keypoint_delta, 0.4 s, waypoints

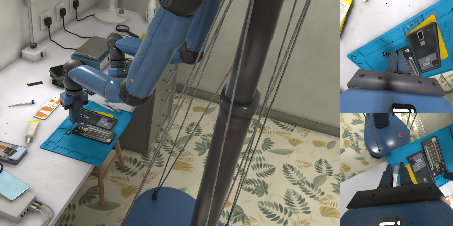R -81 909 1324, 22 88 -42, -52 -26 -81, 22. L -250 945 1186, 0 100 0, 82 0 57, 7. Base. Camera 989, 8 59 80, 99 -13 0

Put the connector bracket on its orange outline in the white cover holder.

R500500500 L506501499496499496506499503 B500500500
